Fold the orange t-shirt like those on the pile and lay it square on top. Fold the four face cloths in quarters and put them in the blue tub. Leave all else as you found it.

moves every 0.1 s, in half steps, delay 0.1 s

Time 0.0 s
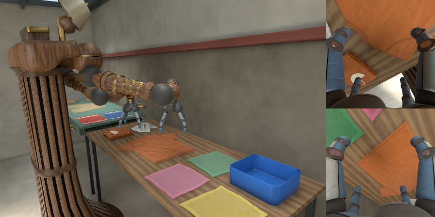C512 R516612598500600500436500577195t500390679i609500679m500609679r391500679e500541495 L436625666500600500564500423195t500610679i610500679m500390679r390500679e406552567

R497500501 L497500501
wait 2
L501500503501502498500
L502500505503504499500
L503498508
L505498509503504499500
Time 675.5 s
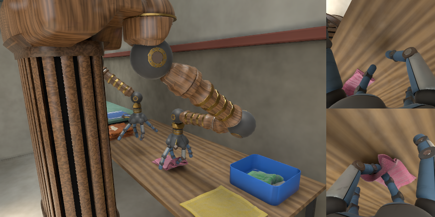C512 R518648541494600507441491580003t500488674i616500677m500511673r385500677e577566449 L455634611500600500447500585044t500532679i646500657m500468679r356500659e376496607

hold
R499500497
hold
R496488503504500502500 L495500497
R491476509505500503500 L487498498
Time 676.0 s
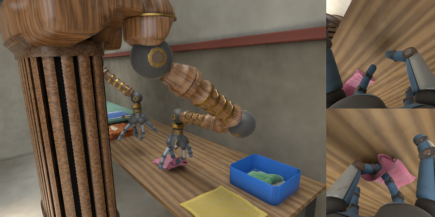C512 R518648541494600507441491580003t500488674i616500677m500511673r385500677e577566449 L455633611500600500447500585044t500532679i646500657m500468679r356500659e376496607

R488470516 L483496498
R483472521 L481496498
R479474525496500498500 L479496498e476498490
R475478528493500496500 L476496499e469506487
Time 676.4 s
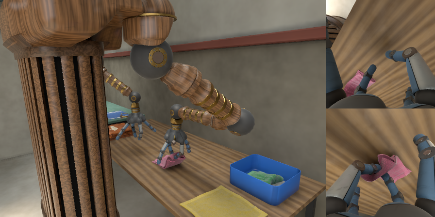C512 R515642546493599509441489580003t500488674i616500677m500511673r385500677e577565452 L452633611500600500448500585044t500532679i646500657m500468679r356500659e373495606

R475482532490500493500 L473496500e461510483
R475488532489500490500 L473494500e464514482
R475494532486500489500 L474494498
R475498532484500488500 L472494498
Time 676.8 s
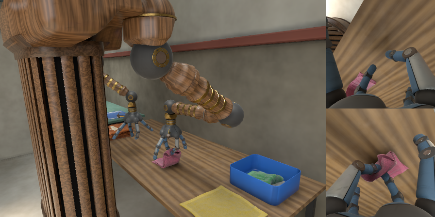C512 R509638553499600501441499581003t500488674i616500677m500510673r385500677e572561466 L446632611500600500447500585044t500532679i646500657m500468679r356500659e365497602

R475504532483500485500 L472496498
R475508532483500485500e440472582 L474496498
R477514529483500485500 L476496499
R481518526482500487500 L480496499
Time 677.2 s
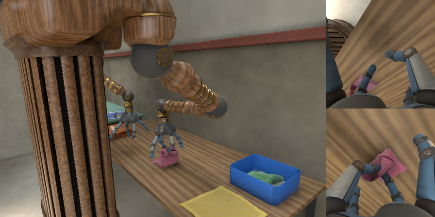C512 R505639560510599487442516580003t500488674i616500677m500510672r385500677e560555483 L440630611500600500447500585044t500532679i646500657m500468679r356500659e361495599

R481522522484500488500 L483496498
R483524521486500489500 L486496497
R488526516487500489500
R489526513491498491500
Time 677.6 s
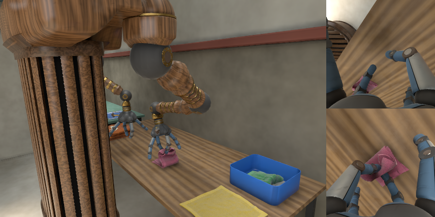C512 R501644565518595474444532576003t500488675i616500677m500510672r385500677e544553496 L437630611500600500447500585044t500532679i646500657m500468679r356500659e358494598

R491526509493498492500 L501500498
R493526505494500495500
R496524505497500496500 L499500497
R496522503499500497500
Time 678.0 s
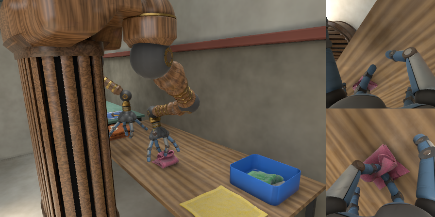C512 R499650567523592468445540574003t500488675i616500677m500510672r385500677e532553502 L437630612500600500447500585044t500532679i646500657m500468679r356500659e358494597

R498520499499500497500
R499516497
R501510498
hold
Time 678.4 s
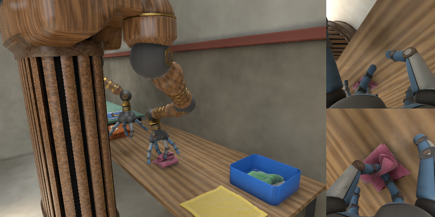C512 R499653567524591467446541574003t500488675i616500677m500510672r385500677e527554503 L437630612500600500447500585044t500532679i646500657m500468679r356500659e358494597

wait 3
R499500497
hold
L502498496
hold
hold
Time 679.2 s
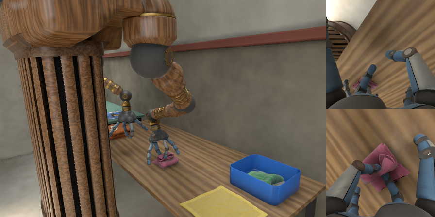C512 R499654567524591467446541574003t500488675i616500677m500510672r385500677e527554503 L437630611500600500447500585044t500532679i646500657m500468679r356500659e358494597

L499500497
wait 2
R500502496
R504504493
R504506491
R506506492
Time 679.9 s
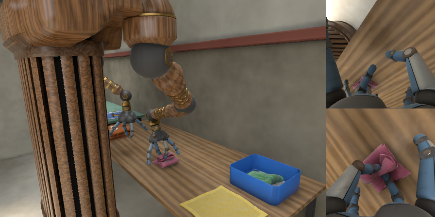C512 R500654567524591467446541574003t500488675i616500677m500510672r385500677e528555503 L437630611500600500447500585044t500532679i646500657m500468679r356500659e358493598

R506506492
R504506491
hold
hold
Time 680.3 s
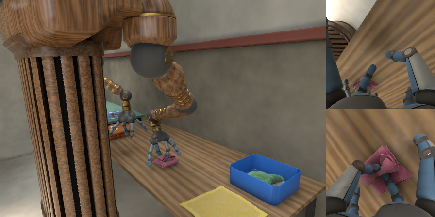C512 R501655565524591467446541574003t500488675i616500677m500510672r385500677e529555502 L437630611500600500447500585044t500532679i646500657m500468679r356500659e358493598

hold
hold
R500500500504500502500
R496500503505500504500
R496502503506500505500e512496499
